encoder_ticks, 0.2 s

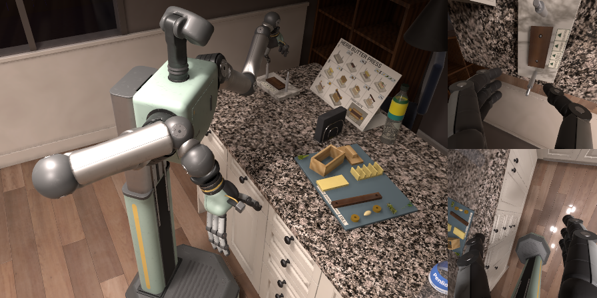R joints 40 114 -5 139 -75 26 -104, 380 -385 340, 43 8 -90, -38 -89 -26, 126, tips 0 -75 145, 23 74 147, 0 74 147, -23 74 147. L joints 16 47 82 79 -22 -108 -15, 180 890 179, 8 34 -94, -63 -71 -31, 71, tips 0 45 145, 23 -42 146, 0 -43 146, -23 -44 147. Torso joints 811. Base. Camera 571 -1083 1187, -25 73 -63, 94 33 1
2500,3346,1991,3627,1199,2344,863,126,0,-75,145,23,74,147,0,74,147,-23,74,147,2226,2578,2978,2947,1793,825,1873,71,0,45,145,23,-42,146,0,-43,146,-23,-44,147,811,0,0,2048

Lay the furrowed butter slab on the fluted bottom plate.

2500,3346,1991,3626,1199,2344,862,126,0,-75,145,23,74,147,0,74,147,-23,74,147,2272,2540,2962,3069,1800,805,1882,70,0,45,145,23,-43,146,0,-43,146,-23,-43,147,811,0,0,2048
